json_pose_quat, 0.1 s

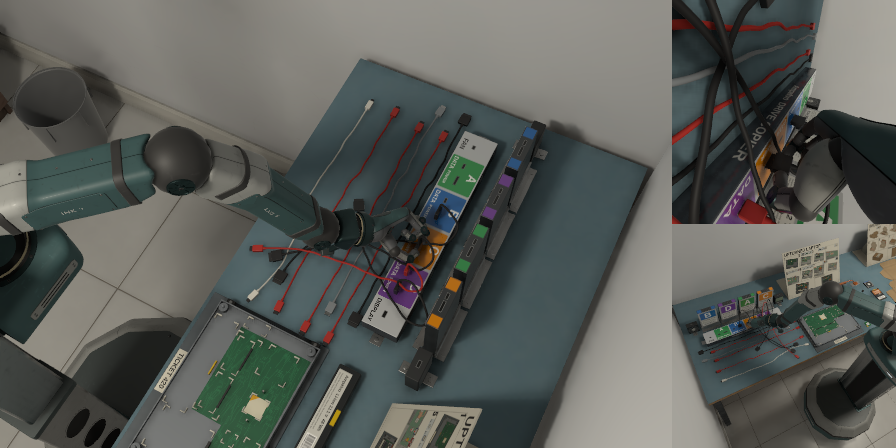R 506 -555 49, -3 -82 -57, 100 -1 -4, 8, tips 16 30 107, 18 62 108, 7 45 63. Base. Camera -74 -805 1431, 35 28 -89, 50 -87 -7
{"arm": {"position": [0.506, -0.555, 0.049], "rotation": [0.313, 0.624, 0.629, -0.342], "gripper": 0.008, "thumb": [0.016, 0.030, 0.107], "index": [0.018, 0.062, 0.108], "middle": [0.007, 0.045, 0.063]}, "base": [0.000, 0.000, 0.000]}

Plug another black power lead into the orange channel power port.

{"arm": {"position": [0.506, -0.555, 0.045], "rotation": [0.316, 0.627, 0.626, -0.340], "gripper": 0.000, "thumb": [0.019, 0.042, 0.101], "index": [0.020, 0.050, 0.102]}}
